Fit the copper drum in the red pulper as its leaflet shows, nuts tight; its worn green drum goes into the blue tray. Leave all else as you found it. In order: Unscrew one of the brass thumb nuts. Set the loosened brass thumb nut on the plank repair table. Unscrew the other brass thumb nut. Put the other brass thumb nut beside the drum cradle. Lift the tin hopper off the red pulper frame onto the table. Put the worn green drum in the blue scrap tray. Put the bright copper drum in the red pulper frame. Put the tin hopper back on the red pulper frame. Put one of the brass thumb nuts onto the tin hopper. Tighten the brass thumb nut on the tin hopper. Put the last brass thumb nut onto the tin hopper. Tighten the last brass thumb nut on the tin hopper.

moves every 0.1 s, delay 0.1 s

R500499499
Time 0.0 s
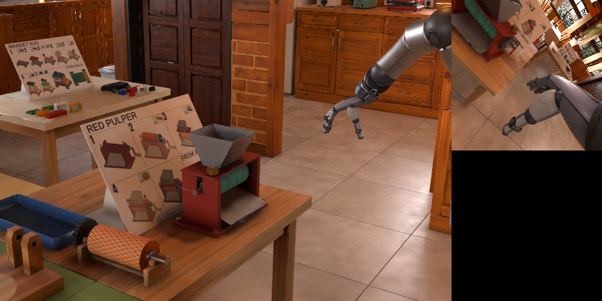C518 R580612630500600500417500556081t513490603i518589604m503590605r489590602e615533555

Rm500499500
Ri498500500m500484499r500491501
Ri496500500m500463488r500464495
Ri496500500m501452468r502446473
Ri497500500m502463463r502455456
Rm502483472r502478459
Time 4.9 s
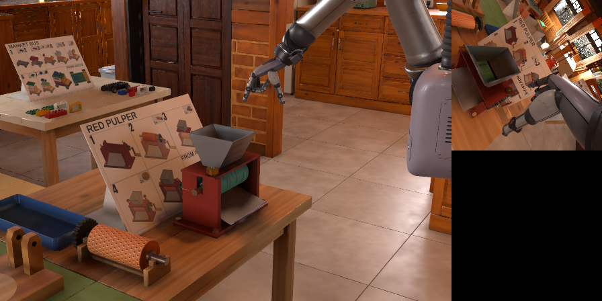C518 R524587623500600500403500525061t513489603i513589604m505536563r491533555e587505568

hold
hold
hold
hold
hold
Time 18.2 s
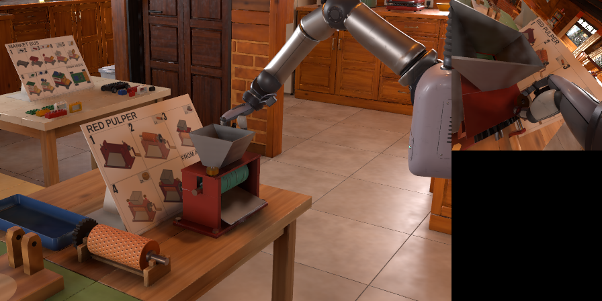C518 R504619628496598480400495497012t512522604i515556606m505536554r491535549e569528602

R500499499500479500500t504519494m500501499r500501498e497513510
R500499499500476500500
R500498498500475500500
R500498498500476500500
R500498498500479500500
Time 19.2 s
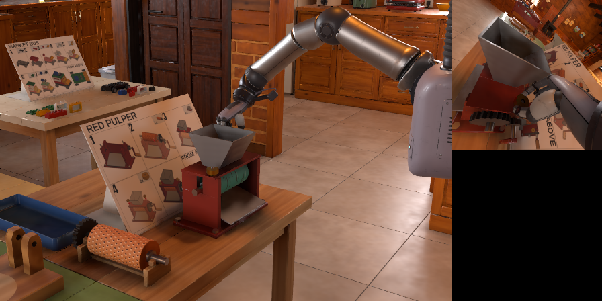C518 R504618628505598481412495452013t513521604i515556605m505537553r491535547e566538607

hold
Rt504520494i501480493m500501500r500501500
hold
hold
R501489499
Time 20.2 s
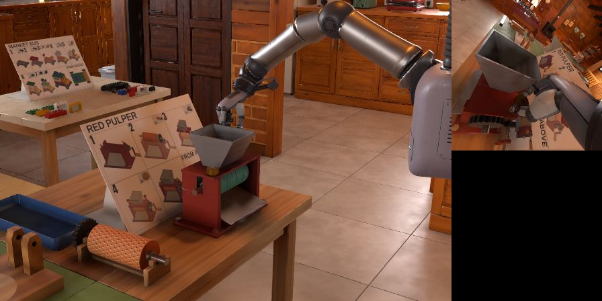C518 R504609628505598481412495452013t516521604i514556605m505538553r491536547e568533605

R506449500500504500500e516472491
R511440500500507500500e521466488
R523440501500511500500
R536447503500516500500t500520494
R551464505500521500500
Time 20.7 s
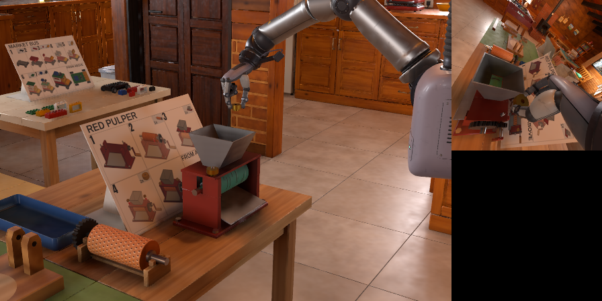C518 R508590629503598480409495460013t516521604i514556605m505538553r491536547e574523601

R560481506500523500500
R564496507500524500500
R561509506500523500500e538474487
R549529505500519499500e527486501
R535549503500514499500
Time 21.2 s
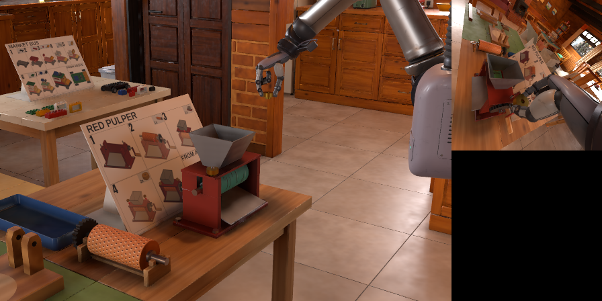C518 R532587632495598480401494492013t516521604i514556605m505538553r491536547e592506593

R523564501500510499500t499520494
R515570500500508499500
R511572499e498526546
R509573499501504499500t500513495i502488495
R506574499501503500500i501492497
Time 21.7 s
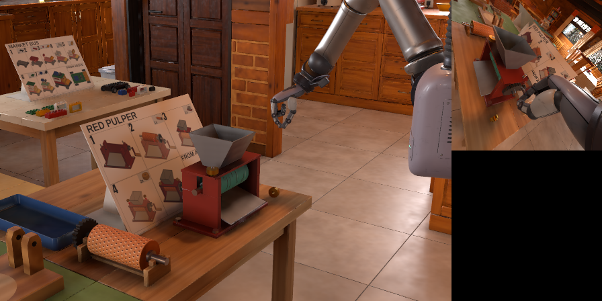C518 R539613632494598481400495503000t514534601i516542601m505538553r491536547e592513608

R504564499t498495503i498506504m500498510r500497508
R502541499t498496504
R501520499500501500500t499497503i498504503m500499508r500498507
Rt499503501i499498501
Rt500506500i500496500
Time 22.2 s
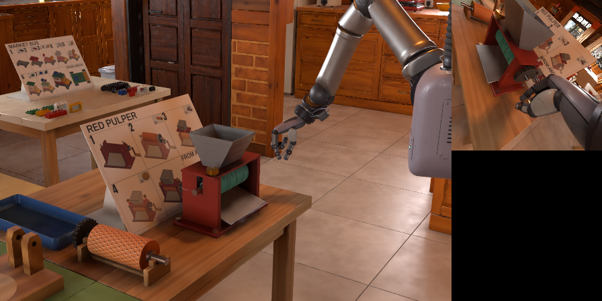C518 R540630632494598481400495505000t513531605i513547606m505536562r491534555e591523619

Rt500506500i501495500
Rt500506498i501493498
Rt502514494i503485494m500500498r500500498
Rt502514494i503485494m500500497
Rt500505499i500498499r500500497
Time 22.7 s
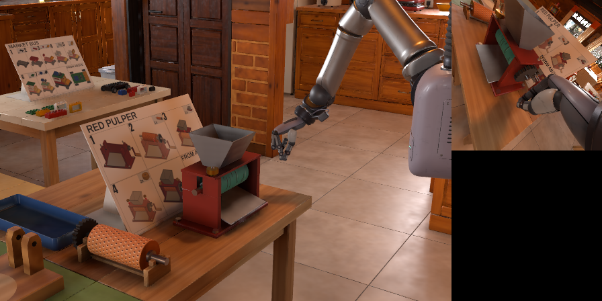C518 R540630632494598481400495505000t512533605i514540604m505536561r491534554e591523619

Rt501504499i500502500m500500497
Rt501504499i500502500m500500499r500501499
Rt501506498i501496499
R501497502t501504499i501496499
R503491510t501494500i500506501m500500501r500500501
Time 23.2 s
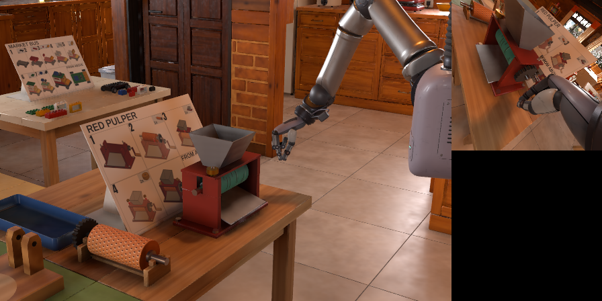C518 R540630632494598481400495505000t512535604i514544606m505536559r491534552e591523619

R505484520t500480501i498519501m500500503r500499503
R507478529t500475500i498529501m500500504
R509476534i499524499
R509476533t500489499i499514498
R508479529i500504497
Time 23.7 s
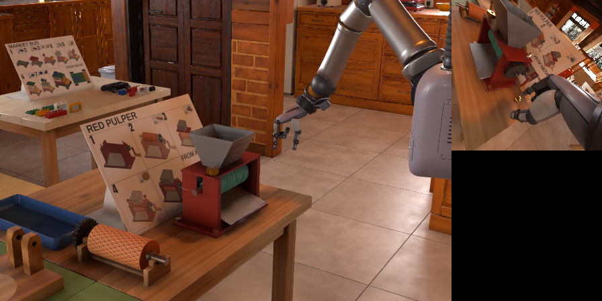C518 R542623643494598481400495505029t512510605i513568607m505536563r491533555e591521617

R507482524
R505486518t501500500i500500499
R503491511
hold
hold
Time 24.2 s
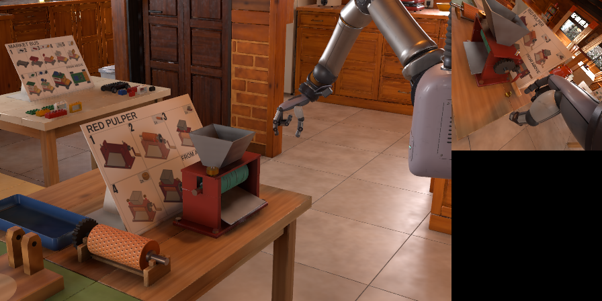C518 R544618650494598481400495505030t513510605i513569605m505536563r491534555e591521616

hold
hold
R497505497505494501500t500501500i500499500
R493511495510489501500t500506500i500494500m500500499e502505506
R490516493514485502500t500503500i500496500e501507508
R489517493515483502500t500506500i500494500e501508508
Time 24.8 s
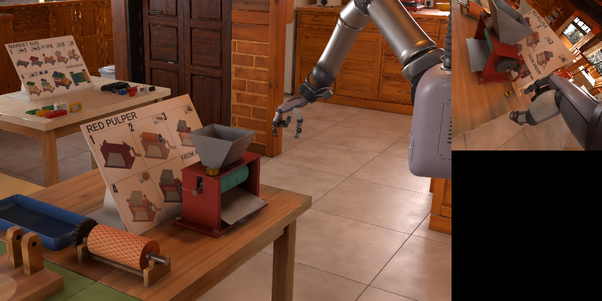C518 R543620650494599488400494496025t513513605i513565605m505536562r491534555e591522617

R489517492516482503500t500513498i501487498m500500498r500501498e499508508
R489518492516482503500t500504500i500496500m499500500r500501500e499509508
R489518492516482503500t500497500i500504500m500500501r500500501e499510509
R489518492516482502500e500510509
R489518492516482502500
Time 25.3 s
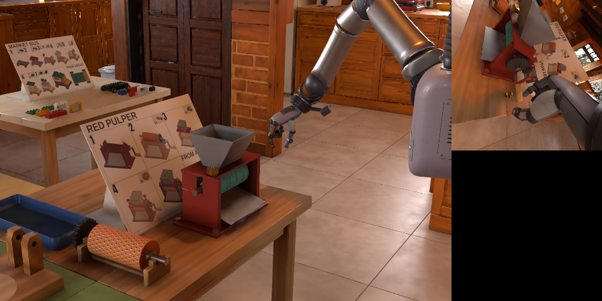C518 R538628648492599508405494470021t513516604i513563605m505536562r491534555e590525621

R489518492516482503500
R489518493515482505500
R489518493514482507500
R490518494513482509500
R491518494513482510500
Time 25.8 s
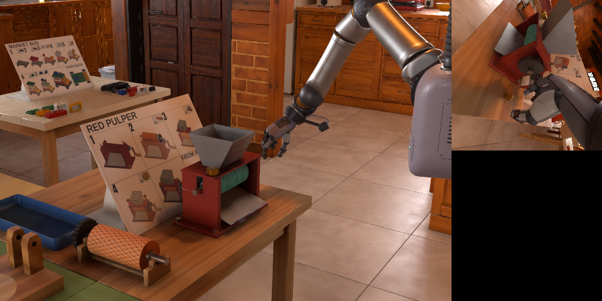C518 R533635646481595524415497447024t513514604i513565605m505536562r491534556e592531626

R491518494513482510500
R491519494513482510500
R491519493512482510500
R491519494512482510500e509530517
R491518494512482510500e507528514
